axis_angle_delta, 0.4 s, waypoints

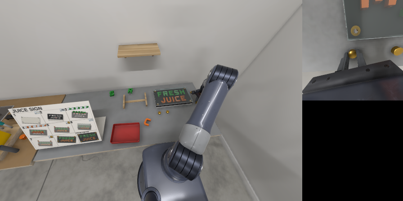R 502 -351 15, 0 0 -100, 98 20 0, 24. Base. Head -8 52. Camera 16 142 749, 61 -8 -79, -14 -99 0

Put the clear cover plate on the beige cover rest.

position: 0.0 0.0 0.0; rotation: 0.76 -0.31 0.57 0.1; gripper: 4.2
base: 0.0 0.0 0.0
head: 0.1 0.0
